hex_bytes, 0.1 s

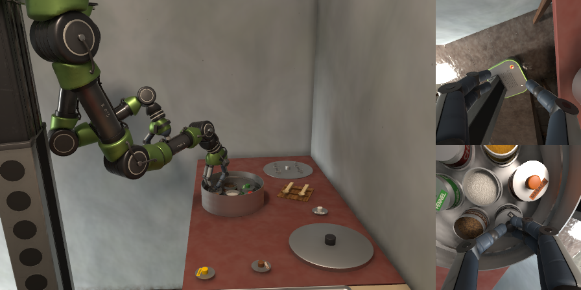R -28 588 1338, -6 100 -4, -83 -7 -56, 6, tips 0 -11 144, 12 12 146, -12 12 146. L -259 485 1435, -16 98 7, 92 18 -34, 58, tips 0 38 145, 12 -37 147, -12 -37 147. Base. Camera 1448, -1 30 95, 100 3 0

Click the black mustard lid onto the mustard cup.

800800800800800800FFF800800800800800800800800800800800800800800800886800800800800800800800800800800800800
